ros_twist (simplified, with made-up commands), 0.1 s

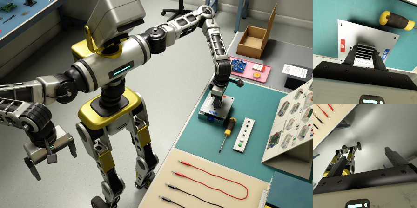R 310 -394 1199, 0 0 -100, 0 -100 0, 110. L 292 392 923, 0 0 -100, 39 -92 0, 44. Base. Camera 936 -515 2005, -54 45 -71, 65 76 -2

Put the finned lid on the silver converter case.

right_twist: {linear: {x: 0.000, y: 0.000, z: 0.000}, angular: {x: 0.00, y: 0.00, z: 0.00}}
right_gripper: {position: 0.110}
left_twist: {linear: {x: 0.001, y: 0.004, z: -0.066}, angular: {x: 0.00, y: 0.00, z: 0.00}}
left_gripper: {position: 0.032}
cmd_vel: {linear: {x: 0.000, y: 0.000}, angular: {z: 0.00}}
